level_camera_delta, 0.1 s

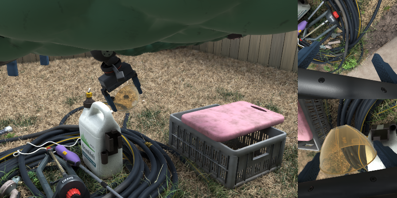R -75 330 950, 32 91 25, -75 41 -52, 104. L -284 148 669, 0 100 0, -24 0 -97, 110. Camera 661, 0 33 94, 100 -1 0

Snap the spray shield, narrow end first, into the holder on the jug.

R478509506499499498494 L500500500500500500500
